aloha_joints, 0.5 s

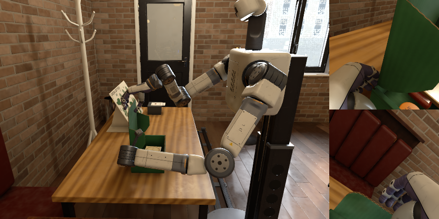R joints 54 1 -53 101 0 -99 53, 596 55 1093, 31 0 -95, 95 0 31, 33, tips 15 24 124, 21 71 125, 5 72 125, -13 71 122, -28 73 109. L joints 32 24 -23 68 83 -74 -12, 566 132 866, -43 -58 -69, -84 54 6, 82, tips 15 1 124, 21 -95 125, 4 -95 125, -13 -96 122, -27 -93 108. Torso joints 760. Base. Camera 418 993 1413, 2 -94 -33, -100 -2 0
[0.551, 0.422, -0.401, 1.189, 1.449, -1.287, -0.211, 0.85, 0.015, 0.001, 0.124, 0.021, -0.095, 0.125, 0.004, -0.095, 0.125, -0.013, -0.096, 0.122, -0.027, -0.093, 0.108, 0.950, 0.019, -0.930, 1.754, 0.005, -1.737, 0.929, 0.34, 0.015, 0.024, 0.124, 0.021, 0.071, 0.125, 0.005, 0.072, 0.125, -0.013, 0.071, 0.122, -0.028, 0.073, 0.109, 0.760, 0.000, 0.000, 0.000]

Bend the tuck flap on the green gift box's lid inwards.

[0.551, 0.422, -0.401, 1.189, 1.450, -1.288, -0.212, 0.85, 0.015, 0.001, 0.124, 0.022, -0.095, 0.125, 0.004, -0.095, 0.125, -0.013, -0.096, 0.122, -0.028, -0.096, 0.106, 0.928, 0.027, -0.944, 1.751, -0.012, -1.713, 0.940, 0.24, 0.015, 0.031, 0.123, 0.021, 0.065, 0.124, 0.004, 0.069, 0.125, -0.013, 0.069, 0.122, -0.027, 0.071, 0.109, 0.760, 0.000, 0.000, 0.000]
